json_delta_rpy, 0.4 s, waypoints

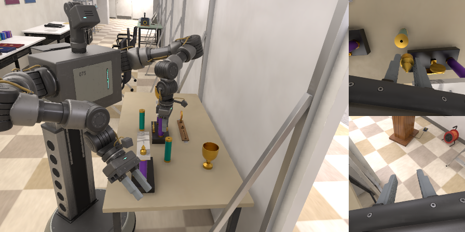R 616 -287 269, 82 -4 -57, 11 -97 22, 40. L 413 162 210, 1 0 -100, 34 -94 0, 26. Base. Camera 930 -713 786, -42 79 -45, 86 50 7

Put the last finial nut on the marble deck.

{"right": {"position": {"x": -0.1, "y": -0.1, "z": -0.4}, "rotation": {"roll": 0.1, "pitch": 0.4, "yaw": 0.1}}, "left": {"position": {"x": -46.4, "y": -79.2, "z": 35.0}, "rotation": {"roll": -0.1, "pitch": 0.4, "yaw": 14.7}, "grip": 0.19}, "base": {"forward": -0.1, "left": 0.0, "turn_left": -0.1}}
